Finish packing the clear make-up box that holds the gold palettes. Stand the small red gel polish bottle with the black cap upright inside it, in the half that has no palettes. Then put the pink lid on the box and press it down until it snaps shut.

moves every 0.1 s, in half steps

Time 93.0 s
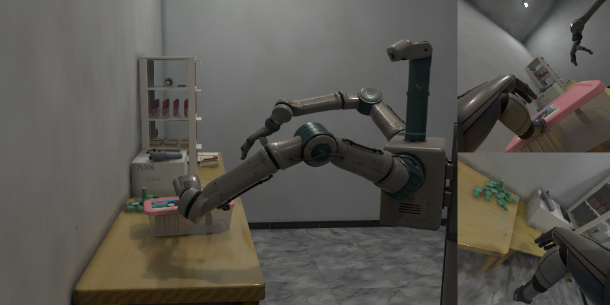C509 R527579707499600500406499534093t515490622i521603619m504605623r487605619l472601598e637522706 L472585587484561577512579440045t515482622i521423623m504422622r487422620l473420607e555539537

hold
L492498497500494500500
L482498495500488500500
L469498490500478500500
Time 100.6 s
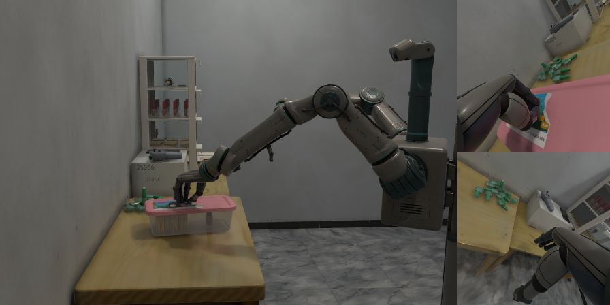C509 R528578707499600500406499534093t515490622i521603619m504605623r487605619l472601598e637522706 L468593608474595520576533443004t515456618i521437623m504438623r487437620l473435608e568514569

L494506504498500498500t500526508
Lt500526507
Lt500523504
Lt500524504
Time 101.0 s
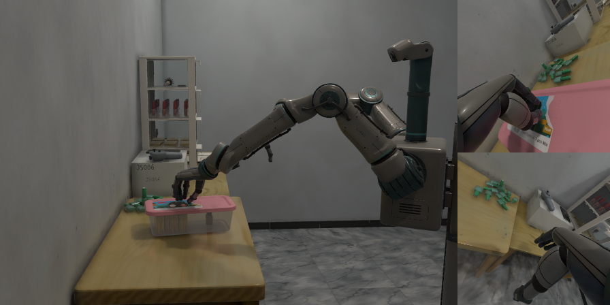C509 R527579707499600500406499534093t515490622i521603619m504605623r487605619l472601598e637522706 L467591609474595520576533443011t516463622i521437623m504437623r487437620l473435608e569514570

Lt500525504
L500514500t500526504
R498502500 L500500498t500526504
L500482498t500526503
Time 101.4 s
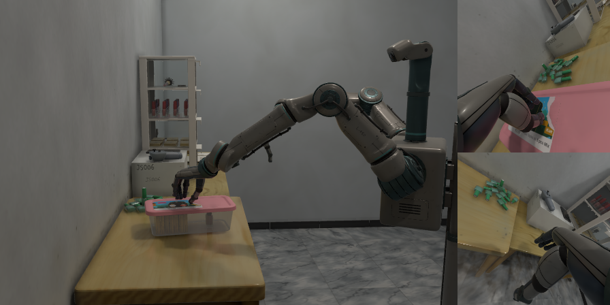C509 R527579707500600500406500534093t515490622i521603619m504605623r487605619l472601598e637522706 L467590609474595519576532443022t516475624i521437623m504437623r487437620l473435608e570513571

L500460498
L498448500t499509500
L500464500t499486498
Lt500480498
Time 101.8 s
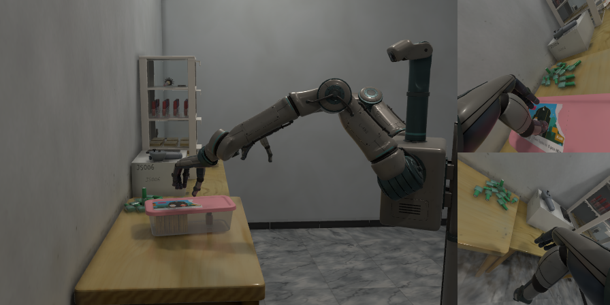C509 R527579707500600500406500534093t515490622i521603619m504605623r487605619l472601598e637522706 L467582608475595519576532443029t515482624i521437623m504437623r487437620l473435608e574511575

Lt500482497
Lt500490498
L500500500
R500500500 Lt500501500i500498500m500497500r500497500l500497500
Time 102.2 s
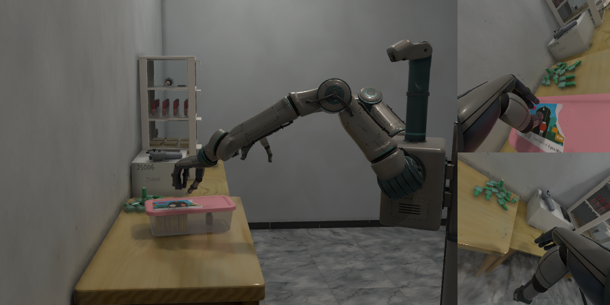C509 R527579707500600500406500534093t515490622i521603619m504605623r487605619l472601598e637522706 L467582608475595519576532443016t515468622i521437623m504437623r487437620l473435608e574511575

L503496490502502500500t500514500i500484501m500487500r500485500l500486499
L506492474504504502500t500522500i500482500m500481500r500478500l499480498
L509486446506508506500i500484500m500485500l500484498e504486436
L517484421507512508500i500490499m500489499l500491498e506484408
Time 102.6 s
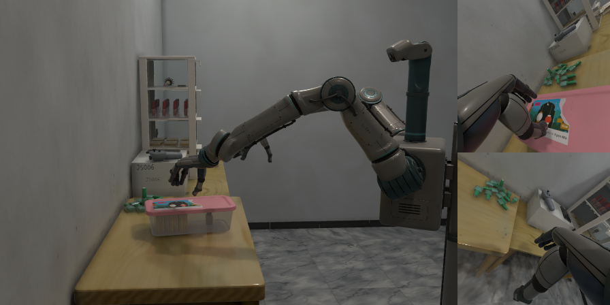C509 R527579707500600500406500534093t515490622i521603619m504605623r487605619l472601598e637522706 L468580600472593523572536441054t515488622i521419624m504419623r487416620l472416606e574509567

L522490403511516511500
L523500395513518511500m500497500
L523506397513518511500
L520506403511516511500
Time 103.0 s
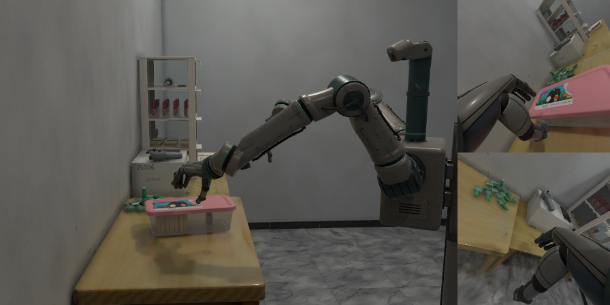C509 R527579707500600500406500534093t515490622i521603619m504605623r487605619l472601598e637522706 L473579578468588535561548436060t515490622i521415623m504415623r487415620l472414605e576509544

L515504421509514509500e507522428
L512502445508510507500e503520448
L506502470e502510474
hold
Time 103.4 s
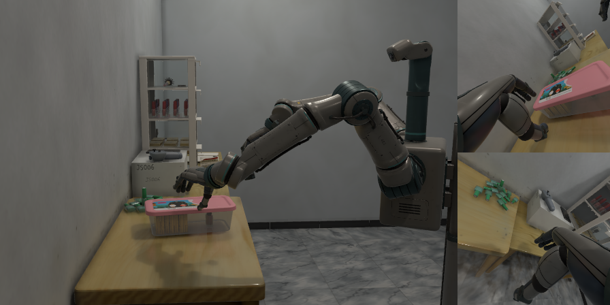C509 R527579707500600500406500534093t515490622i521603619m504605623r487605619l472601598e637522706 L475579568466585541555553435060t515490622i521415623m504415623r487415620l472414605e577513533

hold
hold
hold
hold
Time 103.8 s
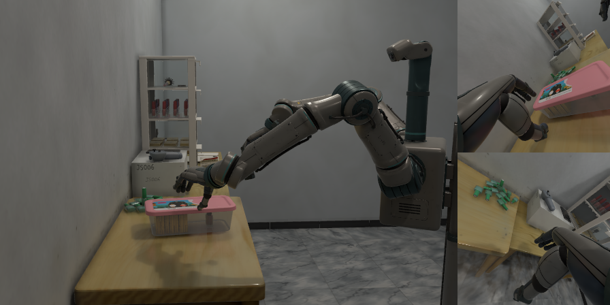C509 R527579707500600500406500534093t515490622i521603619m504605623r487605619l472601598e637522706 L475579568466585540555553435060t515490622i521415623m504415623r487415620l472414605e577513533

L500500500
hold
hold
hold
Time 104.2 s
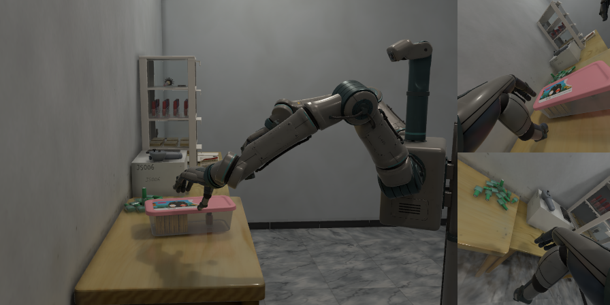C509 R527579707500600500406500534093t515490622i521603619m504605623r487605619l472601598e637522706 L475579568466585540555553435060t515490622i521415623m504415623r487415620l472414605e577513533

done
